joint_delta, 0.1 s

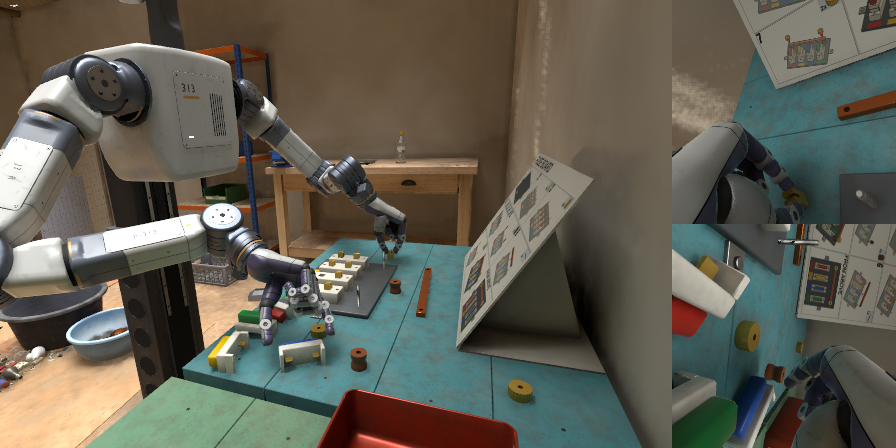R joints 7 45 -45 124 -21 -70 9, 484 -261 849, 46 -64 -61, 81 58 0, 53, tips 15 0 124, 15 93 126, 6 43 74, -10 41 66, -21 39 60. L joints 32 34 -54 112 9 -98 83, 510 184 836, 0 0 -100, -86 -52 0, 3, tips 15 -33 124, 16 -57 125, 6 -44 71, -10 -40 62, -21 -39 56. Torso joints 724. Base. Camera 734 -684 1138, -38 89 -25, 92 38 -5

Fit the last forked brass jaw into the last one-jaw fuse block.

R500500500500500500500499t500500500i500500500m500500500r500500500l500500500 L521514503551535497443497t501491498i501509497m500500498r500500497l500500498 B500500500
